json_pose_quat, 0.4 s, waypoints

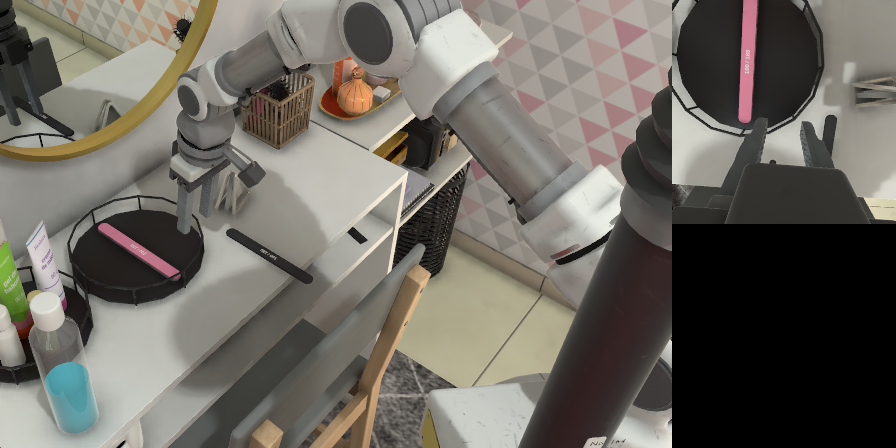R 509 401 88, 13 12 -98, 71 -71 0, 34. Camera -341 371 888, 71 -15 -69, -14 -99 7
{"arm": {"position": [0.509, 0.401, 0.088], "rotation": [0.034, -0.920, -0.381, -0.082], "gripper": 0.034}}

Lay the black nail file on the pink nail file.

{"arm": {"position": [0.496, 0.290, 0.068], "rotation": [0.033, -0.921, -0.381, -0.079]}}
